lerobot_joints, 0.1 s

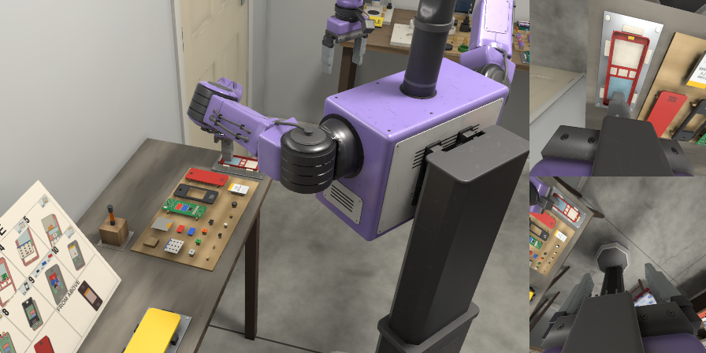R joints 144 42 60 116 97 101 -150, 400 -138 357, 0 0 -100, 0 -100 0, 94. L joints 88 10 60 56 86 75 61, 605 86 33, 1 0 -100, -64 77 0, 0. Torso joints 837. Base. Camera -523 771 962, 64 -47 -61, -57 -82 3
{"right_j1.pos": 143.8, "right_j2.pos": 42.0, "right_j3.pos": 60.3, "right_j4.pos": 115.7, "right_j5.pos": 96.9, "right_j6.pos": 101.4, "right_j7.pos": -150.2, "right_grip.pos": 100, "left_j1.pos": 88.5, "left_j2.pos": 9.8, "left_j3.pos": 59.5, "left_j4.pos": 55.7, "left_j5.pos": 85.9, "left_j6.pos": 75.2, "left_j7.pos": 60.9, "left_grip.pos": 0, "t1.pos": 836.7, "forward.pos": 0.0, "left.pos": 0.0, "turn_left.pos": 0.0}

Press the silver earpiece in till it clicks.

{"right_j1.pos": 143.5, "right_j2.pos": 41.7, "right_j3.pos": 60.2, "right_j4.pos": 115.1, "right_j5.pos": 96.9, "right_j6.pos": 101.4, "right_j7.pos": -150.5, "right_grip.pos": 100, "left_j1.pos": 86.8, "left_j2.pos": 8.8, "left_j3.pos": 59.5, "left_j4.pos": 53.3, "left_j5.pos": 86.0, "left_j6.pos": 74.8, "left_j7.pos": 60.0, "left_grip.pos": 0, "t1.pos": 836.5, "forward.pos": -0.1, "left.pos": 0.0, "turn_left.pos": 0.0}
